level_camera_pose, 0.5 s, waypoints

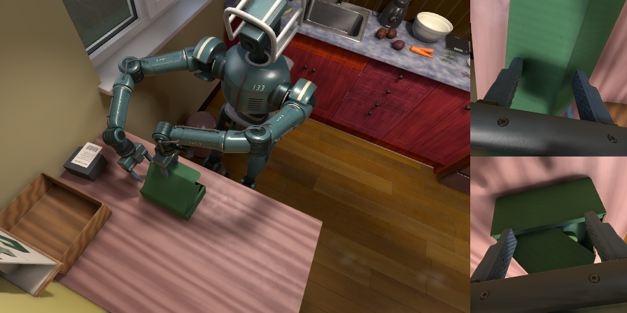R -288 946 486, 39 90 -18, 43 0 90, 80. L -174 862 461, -2 100 -6, -44 -6 -90, 58. Base. Camera 1047, 8 85 52, 100 -9 0
R428737371539590482543500590080 L457715365498600494456494410058 B500500500

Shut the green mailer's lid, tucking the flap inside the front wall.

R429744371539590481544500590080 L456717365498600493456492411052
